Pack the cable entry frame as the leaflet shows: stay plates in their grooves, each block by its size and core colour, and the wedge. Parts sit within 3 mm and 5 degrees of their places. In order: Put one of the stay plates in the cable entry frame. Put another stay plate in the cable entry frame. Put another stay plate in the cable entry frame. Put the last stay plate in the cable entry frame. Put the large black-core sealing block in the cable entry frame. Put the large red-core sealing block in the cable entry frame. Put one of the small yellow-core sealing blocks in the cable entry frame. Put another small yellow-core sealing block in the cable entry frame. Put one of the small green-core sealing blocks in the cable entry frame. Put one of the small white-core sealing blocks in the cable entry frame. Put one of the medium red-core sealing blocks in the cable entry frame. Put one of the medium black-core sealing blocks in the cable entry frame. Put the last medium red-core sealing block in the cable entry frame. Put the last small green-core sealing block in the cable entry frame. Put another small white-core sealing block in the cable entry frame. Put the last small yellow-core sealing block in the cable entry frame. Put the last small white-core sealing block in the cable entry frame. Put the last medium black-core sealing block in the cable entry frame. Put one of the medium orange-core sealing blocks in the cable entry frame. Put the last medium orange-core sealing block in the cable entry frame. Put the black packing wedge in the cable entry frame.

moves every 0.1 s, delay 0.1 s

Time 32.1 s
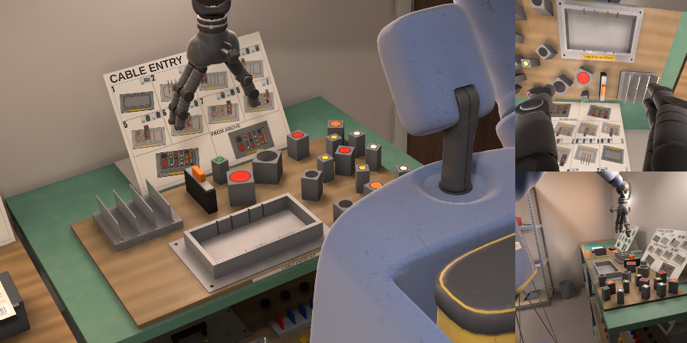C532 R464703646495600497413494451152t500410677i515588678m485588678e576599620

R472522498t500511500i500489500m500489500
R466527498t500509499i500490499m500490499
R463531497t500507499i500489499m500489499e462522502
R463533497t500506500i500489500m500489500
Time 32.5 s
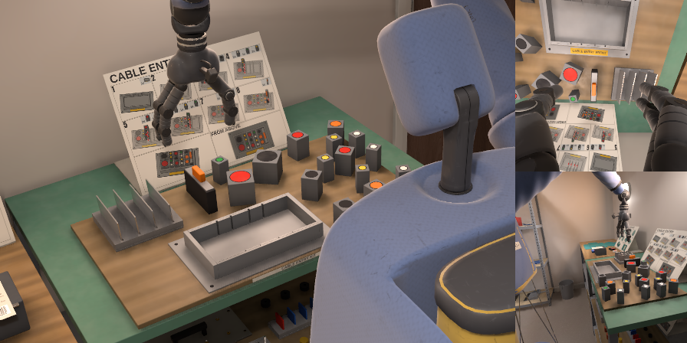C532 R449717645495600497413494450123t500425676i515570678m485570678e562607621

R463533497t500506500i500488500m500488500
R464534498t500507500i500488500m500488500
R466535499t500508500i500488500m500488500
R470535498t500508500i500488500m500488500e467527499
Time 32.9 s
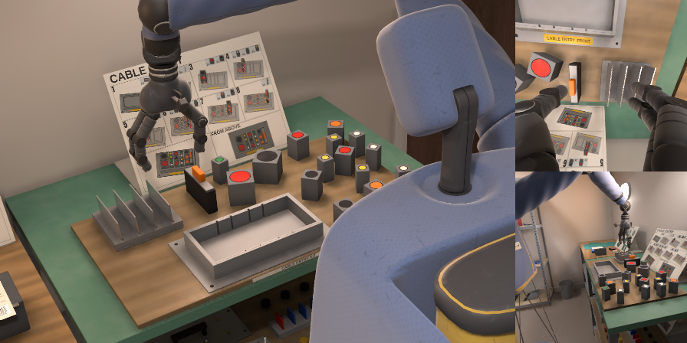C532 R433733645496600496413494451100t500434677i515556678m485556678e545619621

R479530498t500509500i500488500m500488500
R488523498t500509500i500488500m500488500
R495512499t500510500i500488500m500488500
Rt500510500i500488500m500488500
